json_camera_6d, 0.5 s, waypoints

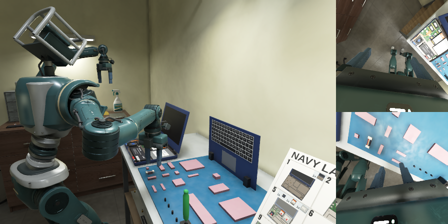R -59 205 811, 1 97 22, 88 10 -46, 40. L -430 -209 1349, 1 98 21, 79 13 -60, 110. Base. Camera 490, -1 -98 -21
{"right": {"position": [-0.059, 0.205, 0.811], "rotation": [0.469, -0.202, 0.860, 0.883, 0.096, -0.459], "gripper": 0.040}, "left": {"position": [-0.430, -0.209, 1.349], "rotation": [0.616, -0.173, 0.768, 0.788, 0.127, -0.603], "gripper": 0.110}, "base": [0.000, 0.000, 0.000]}

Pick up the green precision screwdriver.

{"right": {"position": [0.014, 0.189, 0.635], "rotation": [-0.070, -0.213, 0.975, 0.997, -0.029, 0.065], "gripper": 0.040}, "left": {"position": [-0.430, -0.209, 1.349], "rotation": [0.616, -0.173, 0.769, 0.788, 0.128, -0.603], "gripper": 0.110}, "base": [0.000, 0.000, 0.000]}
